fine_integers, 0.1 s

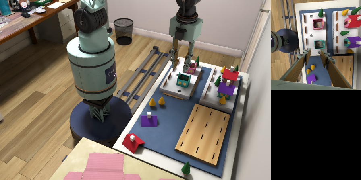R 589 -68 971, 1 3 -100, 98 -19 0, 45. Camera 808 -1013 1629, -33 68 -66, 90 44 0
58880,-6839,97097,-24117,-19822,-359,4524

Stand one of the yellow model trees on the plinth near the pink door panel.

57323,-13833,95104,-24969,-19096,-8,4529
